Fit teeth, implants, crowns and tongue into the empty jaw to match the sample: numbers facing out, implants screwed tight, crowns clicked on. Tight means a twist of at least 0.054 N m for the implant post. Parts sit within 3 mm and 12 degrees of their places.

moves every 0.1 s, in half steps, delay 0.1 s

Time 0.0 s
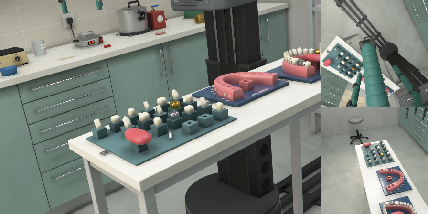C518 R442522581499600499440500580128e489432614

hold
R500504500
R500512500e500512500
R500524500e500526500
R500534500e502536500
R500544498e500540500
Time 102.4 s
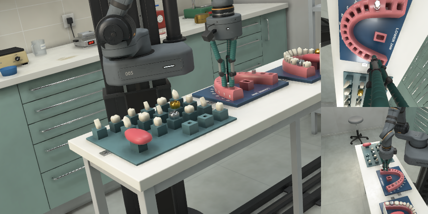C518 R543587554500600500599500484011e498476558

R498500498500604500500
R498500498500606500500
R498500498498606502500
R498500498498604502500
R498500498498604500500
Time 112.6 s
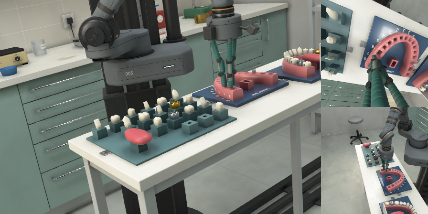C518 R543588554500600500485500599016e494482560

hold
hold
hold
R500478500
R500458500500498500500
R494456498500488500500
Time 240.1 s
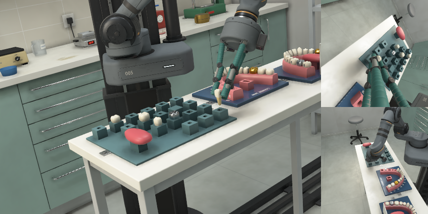C518 R533583516457579457444439444022e518488554

R500528502513500509500e523520486
R502522502504500504500
R498518502
R498520502
R498520502
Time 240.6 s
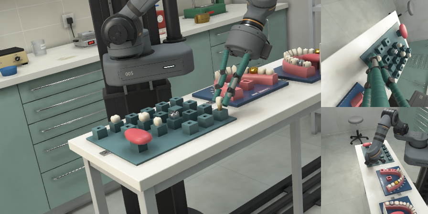C518 R533589516452579463448440440022e524494552

R498518502
hold
hold
R498506504502500500510
R496506504502500500509
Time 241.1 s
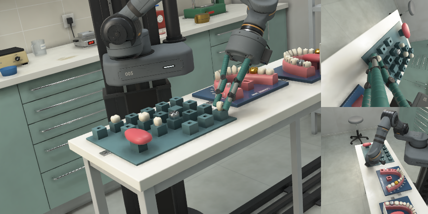C518 R533591516452579462448440440022e524495552

R496504502
R498504498
hold
hold
hold
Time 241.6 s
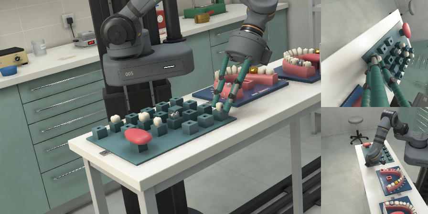C518 R533592516452579463448440439032e524495551

R505486508
R511472513
R517464513
R515464511
R510468505
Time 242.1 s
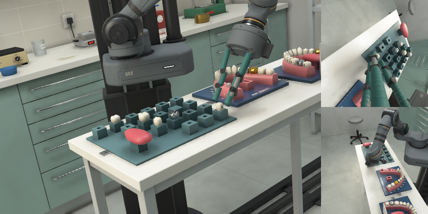C518 R535586519452580463447440439031e524492553

R504474502
R502486502
R500496502
hold
hold
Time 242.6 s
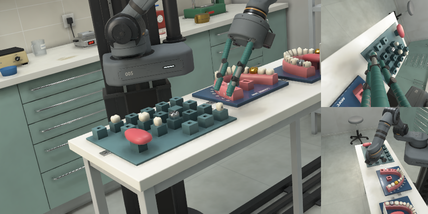C518 R536582519452580463447440439031e523490554

hold
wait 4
R502494500512492497500
R502490500522482495500
R496488496524478492500
R494488496523478490500
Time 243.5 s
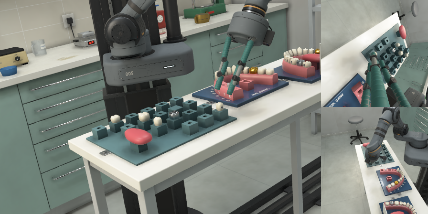C518 R537580519457584467452448429031e518487552

R496490496525476490500
R494494494523476490497
R491496493521476491500
R491496493521476489500
R491498493521476487500
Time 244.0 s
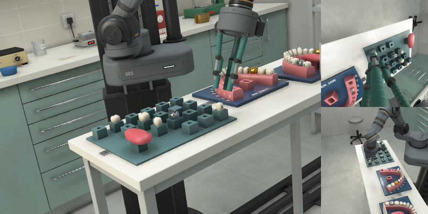C518 R535578518472593478467469411028e505481548

R491500491519476487500
R489502491519474487500
R491502493519474487500
R489502493517474487500
R491502493515474485500
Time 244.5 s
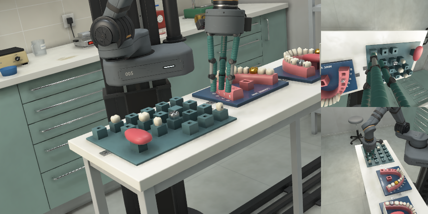C518 R533578516486598489485487402028e496478546

R491502493515474483500
R492506495515476485500
R496512496509486491500
R500516500
R502512502
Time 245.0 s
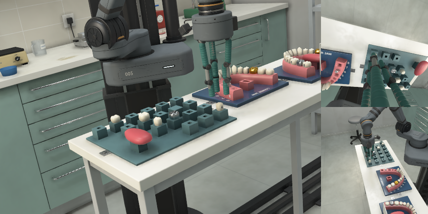C518 R530580514500600500506500400028e488478542

R500506502
hold
hold
hold
R500498500500484500500
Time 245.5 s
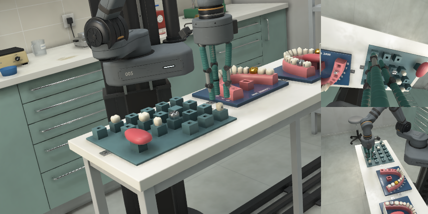C518 R531582514500600500506500400028e488478542

R500496500500470500500
R500496500500466500500
R500496500500466500500
R500494500500466500500
R500494500500466500500
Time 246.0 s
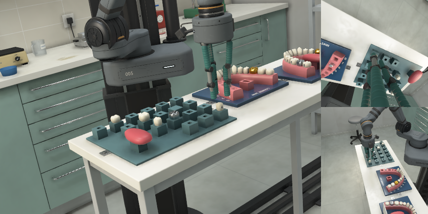C518 R531580514500600500533500406028e488478542

R500496498500466500500
R500496498500466500500
R500494500500466500500
R500494500500466500500
R498496500502466500500
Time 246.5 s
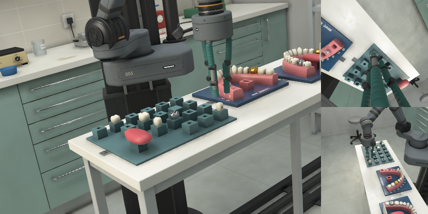C518 R531579514500600500559500419028e487477543

R498496498502466500500
R500498498500466500500
R500502498500466500500
R500504500500466500500
R500506500500470500500
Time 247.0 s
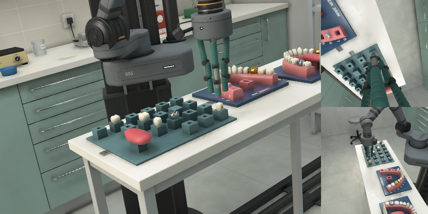C518 R530579514500600500582500443028e487477542

R500510500500482500500
R500514500
R498512500
R498508500500500500500
hold
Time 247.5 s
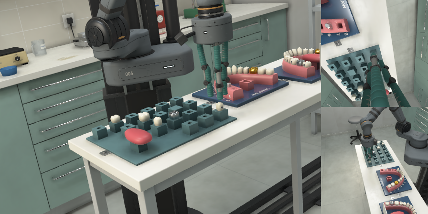C518 R530581514500600500590500456028e488478542

hold
hold
R500520500500510500500
R500538498500516500500
R500538498500512500500
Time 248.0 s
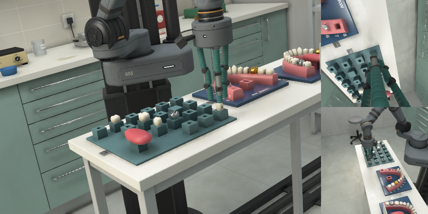C518 R530585514500600500588500452028e489478541

R500526500
R500512502
hold
hold
R500500498500500500487
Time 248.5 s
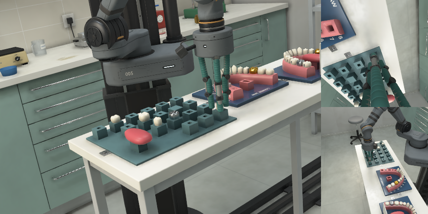C518 R530589514500600500586500449028e491480540

hold
hold
hold
R500496500
R500480500
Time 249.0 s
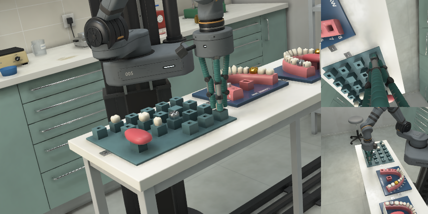C518 R530589513500600500586500449018e491481540

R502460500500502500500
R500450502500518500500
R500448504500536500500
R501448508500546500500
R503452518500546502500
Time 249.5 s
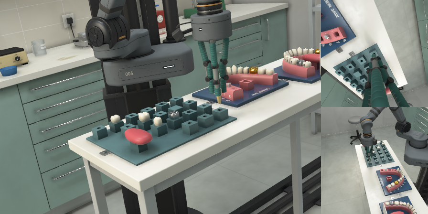C518 R530576514501600500572499431018e486476544

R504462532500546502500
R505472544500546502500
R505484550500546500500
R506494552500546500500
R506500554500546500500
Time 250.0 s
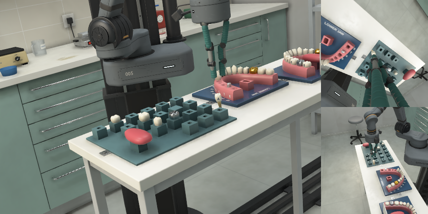C518 R532569526500600500535499406015e483472550

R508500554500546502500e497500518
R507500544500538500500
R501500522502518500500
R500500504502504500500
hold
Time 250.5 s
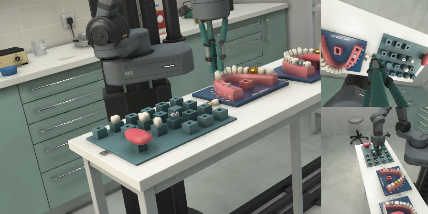C518 R533569535500600500510500401015e482472553

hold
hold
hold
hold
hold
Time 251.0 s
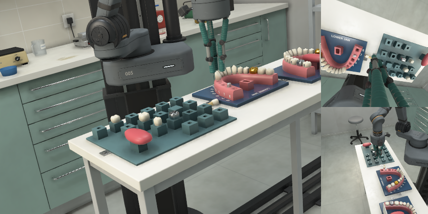C518 R533569535500600500511500401015e482472553

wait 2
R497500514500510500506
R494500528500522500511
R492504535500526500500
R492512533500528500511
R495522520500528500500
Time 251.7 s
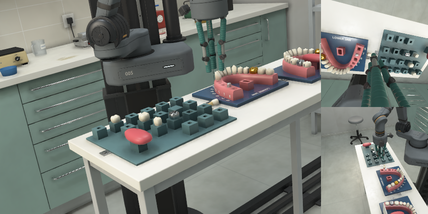C518 R531570540500600500495500400027e480471556

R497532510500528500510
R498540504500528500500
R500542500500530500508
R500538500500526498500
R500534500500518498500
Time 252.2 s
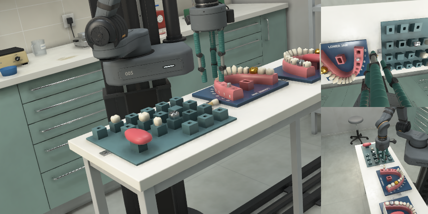C518 R531580542499600500468499405044e485473555

R500524500500510500500
R500518500
R500512500
R500506500
hold
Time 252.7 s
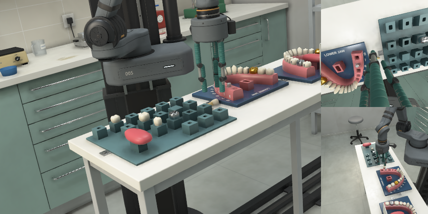C518 R531586542499600500462499408044e487475555

hold
hold
R490506503500500500492
R480510505500500500484
R476512508
R476512508500500500479
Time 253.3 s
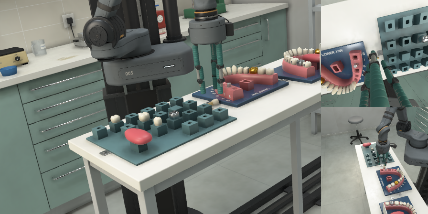C518 R528587543500600499462499408038e485475555

R476512508
R480514507
R486524503
R494534500502500500500
R500532500
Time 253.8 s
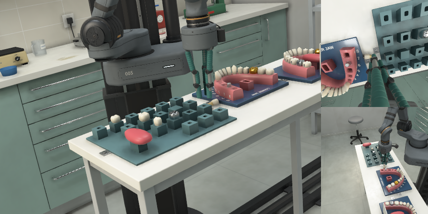C518 R523591545500600499462499408020e485475556

R500524500
R500516500
R500510500
R500506500
hold
